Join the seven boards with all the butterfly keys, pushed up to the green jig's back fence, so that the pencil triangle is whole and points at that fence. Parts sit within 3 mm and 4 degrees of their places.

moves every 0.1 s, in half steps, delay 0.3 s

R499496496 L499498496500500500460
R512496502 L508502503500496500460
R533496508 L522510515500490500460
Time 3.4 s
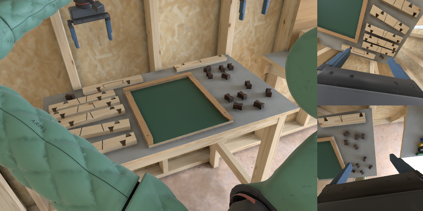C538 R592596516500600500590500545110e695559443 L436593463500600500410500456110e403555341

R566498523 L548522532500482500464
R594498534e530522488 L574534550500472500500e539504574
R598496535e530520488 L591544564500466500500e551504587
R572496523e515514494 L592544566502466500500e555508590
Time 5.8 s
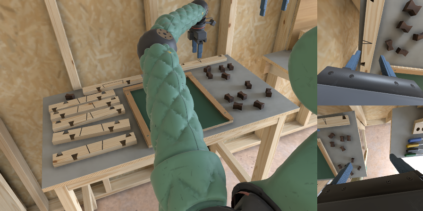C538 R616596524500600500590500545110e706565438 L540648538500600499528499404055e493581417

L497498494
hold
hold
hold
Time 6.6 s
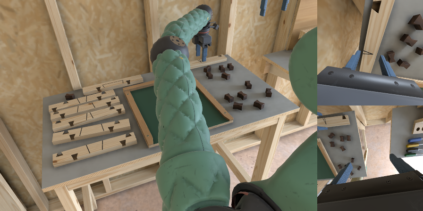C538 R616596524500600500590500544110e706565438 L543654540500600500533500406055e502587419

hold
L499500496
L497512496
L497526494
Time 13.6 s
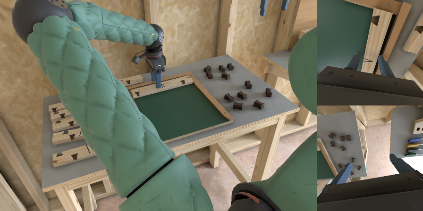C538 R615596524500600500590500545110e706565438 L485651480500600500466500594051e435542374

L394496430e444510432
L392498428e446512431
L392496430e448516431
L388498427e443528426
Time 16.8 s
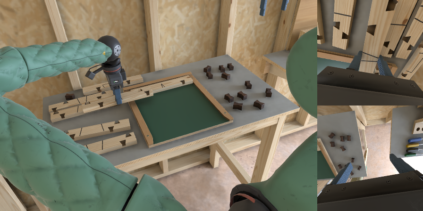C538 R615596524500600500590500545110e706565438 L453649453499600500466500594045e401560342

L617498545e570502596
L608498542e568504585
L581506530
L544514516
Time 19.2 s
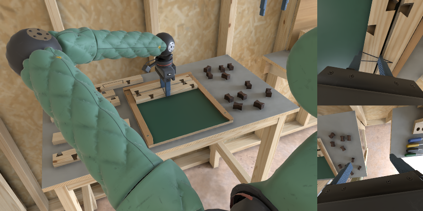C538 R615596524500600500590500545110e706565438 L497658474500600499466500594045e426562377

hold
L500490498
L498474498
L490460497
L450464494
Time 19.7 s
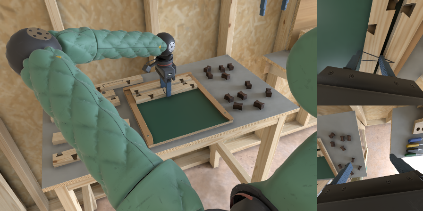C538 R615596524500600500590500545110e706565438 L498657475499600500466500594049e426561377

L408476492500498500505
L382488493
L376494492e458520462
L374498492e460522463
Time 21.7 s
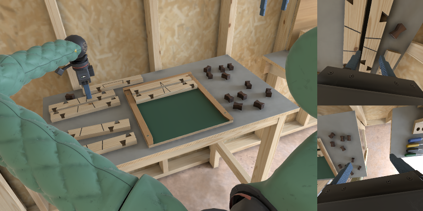C538 R615596524500600500590500545110e706565438 L415653471500600500464500593055e400572347

L500508498e507512521
L500510498
L498510498
L499508496
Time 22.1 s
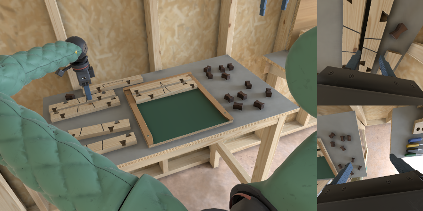C538 R615596524500600500590500545110e706565438 L415655472500600500464500593055e400571348

L499508496
L500508498
L500510498
L499510496
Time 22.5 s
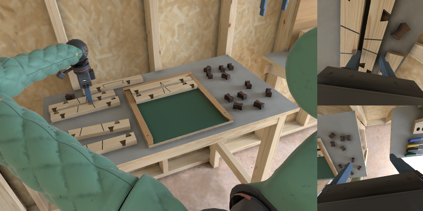C538 R615596524500600500590500545110e706565438 L415658472500600500464500593055e400573348

L499508496
L500504498
L500500498
hold
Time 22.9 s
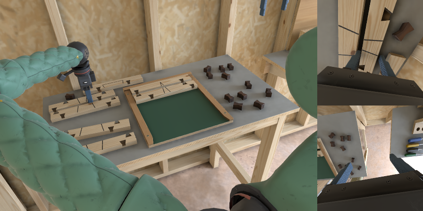C538 R615596524500600500590500545110e706565438 L415660471500600500464500593055e399574348

hold
L498498498502500500460
L498498498502500500460
L501498496500500500460
L501496496500500500490
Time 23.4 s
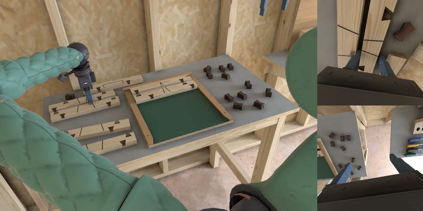C538 R615596524500600500590500545110e706565438 L415661472500600500464500593055e399574349

L500494498500500500490
L498478498500500500490
L502458496500502500500
L519442492500522500500
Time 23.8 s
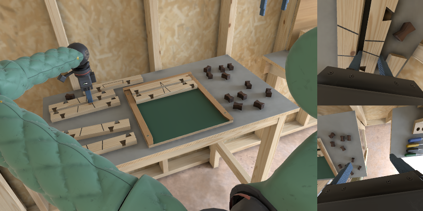C538 R615596524500600500590500545110e706565438 L415661472500600500464500593045e399574348

L542436489500548500500
L560454489500568500500
L570482487498580500500e510502519
L572498485498582500500e509508521
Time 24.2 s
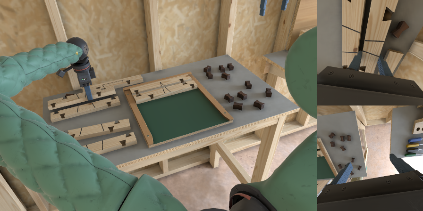C538 R615596524500600500590500545110e706565438 L416654471500600500470500596045e399571347

L572498485500582500500e507512521
L572498485500584498500e507514523
L572496485500582498500e509512525
L574498485500584500500e511514528
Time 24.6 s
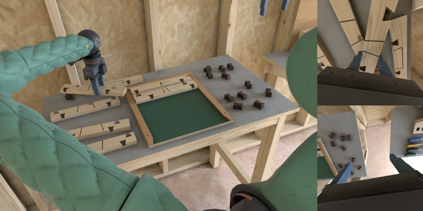C538 R615596524500600500590500545110e706565438 L431648469500600500526500597045e400569347

L574496485500584500500e513512528
L572496485500582500500
L572496485500582500500
L570498485500582500500
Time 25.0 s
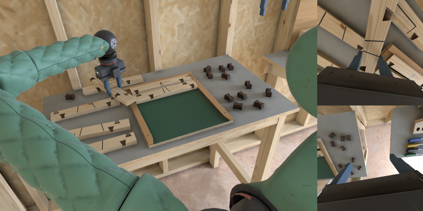C538 R615596524500600500590500545110e706565438 L445649466500600500573500568045e401570349

L572496485500584500500
L572496485500584498500e518512535
L574496487500582498500e519510537
L572498487500582500500e519514537
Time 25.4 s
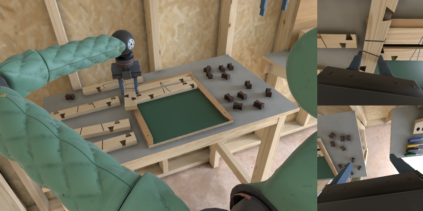C538 R615596524500600500590500545110e706565438 L463649463499600500600501505045e403572353

L574498485500584500500e521516539
L570498485500582500500e521518539
L569498485500578498500e521514537
L552506488500558498500e518518533
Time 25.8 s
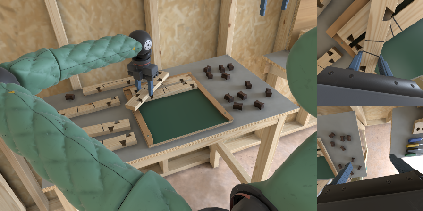C538 R615596524500600500590500545110e706565438 L479649461499600500583501445045e406573359

L531514492500536500500
L515510496500518500500
L504502497
L501498496502502498500
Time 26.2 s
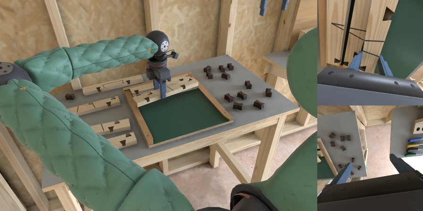C538 R615596524500600500590500545110e706565438 L492649458500600500546500411045e409575364

hold
L498496498
hold
L498504498498500502500
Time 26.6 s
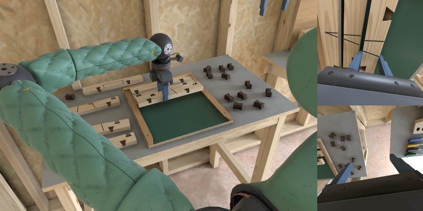C538 R615596524500600500590500545110e706565438 L495651458500600501534501406045e410576365

L499512496496502503500
L499518496497502506500
L498518498
L502510500500500502500
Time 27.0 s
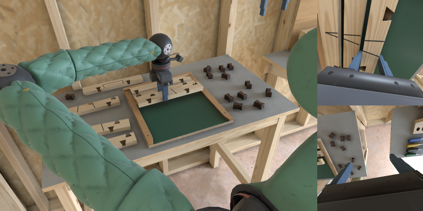C538 R615596524500600500590500545110e706565438 L495652458500600500534500406045e410577366

L506502503
L505504507502500496500
L499508510503500492500
L494506513
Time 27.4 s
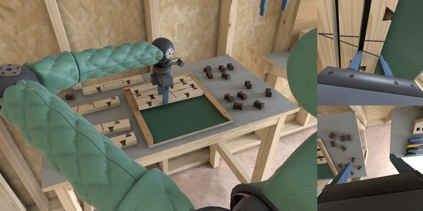C538 R615596524500600500590500545110e706565438 L495656458497600499533500406045e411578368

L494502513
L497498508
hold
hold
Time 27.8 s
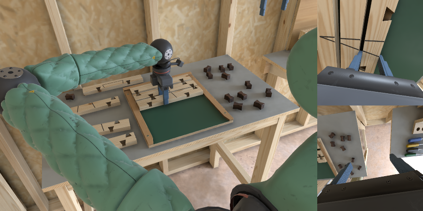C538 R615596524500600500590500545110e706565438 L495658460500600499533500406045e411580368

L500496498502498500510
L500496498502498500505
L500494498
L498490500
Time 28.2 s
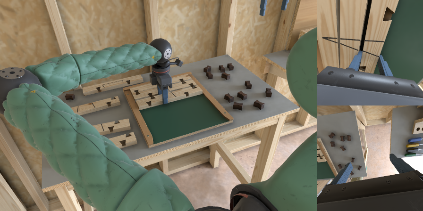C538 R615596524500600500590500545110e706565438 L494658461500600499533499405045e411581369

L498474498
L493460491
L465462459e478484465
L435474425500500500506
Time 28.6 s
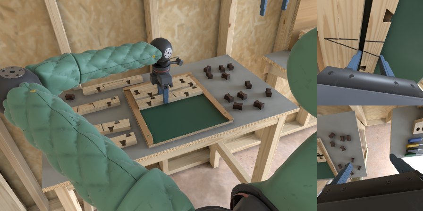C538 R615596524500600500590500545110e706565438 L495657462500600500533500406050e411580369

L417484405
L412494400
L412498402e443514396
L414500402e449512393
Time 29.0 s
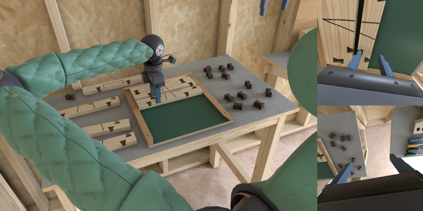C538 R615596524500600500590500545110e706565438 L485650451500600500534500406050e405576359

L412498400e452516385
L412498400e457520380
L412498402e465528383
L414498402e471532381
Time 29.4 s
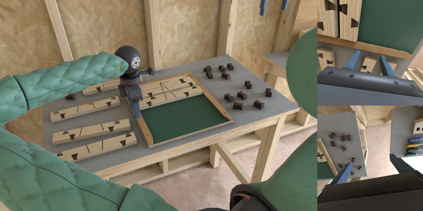C538 R615596524500600500590500545110e706565438 L466650430500600500533500406056e391578334

L412498400e478530376
L419500407e485528383
L444510436
L468520464
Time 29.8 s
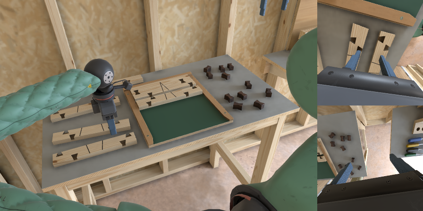C538 R615595524500600500590500545110e706565438 L450650412500600500533500406056e383584305

L486514486
L497504496
hold
hold
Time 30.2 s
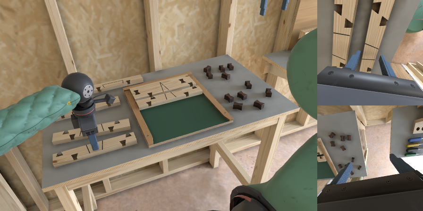C538 R615595524500600500590500544110e706565438 L436653398500600500533500406056e380589285

L500512498
L500526498
L500534498
L500530498500500498460
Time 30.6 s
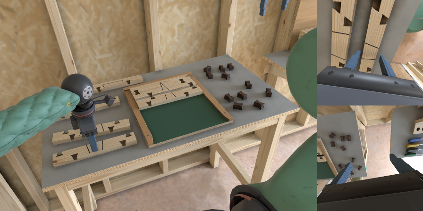C538 R615596524500600500590500545110e706565438 L436654397500600500533500406056e380590284

L500518498500500500460
L500504498502500500460
L502498498502502500460
L500498498500500500490
